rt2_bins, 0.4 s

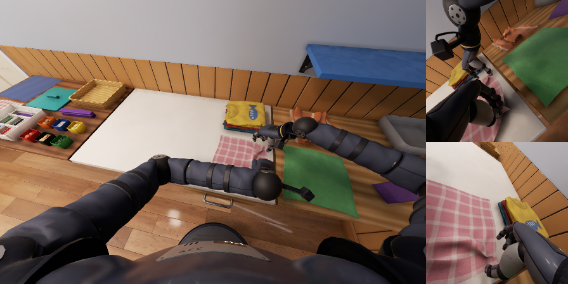R 514 -231 831, 0 -2 -100, 77 64 -1, 41, tips 15 10 125, 15 86 125, 6 44 74, -10 40 66, -21 39 60. L 343 -198 844, 1 -8 -100, -94 35 -4, 0, tips 17 -44 122, 24 -56 125, 6 -51 123, -11 -43 56, -22 -42 51. Base. Head 0 53. Camera 124 0 1377, 60 0 -80, 0 -100 0

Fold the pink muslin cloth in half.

0 126 128 127 130 128 130 182 128 131 128 128 122 128 128 128 128 128 128 128 128 128 128 128 128 128 128 128 128 254 128 128 128 128 128 128 128 128 128 128 128 128 128 128 128 128 128 128 128 128
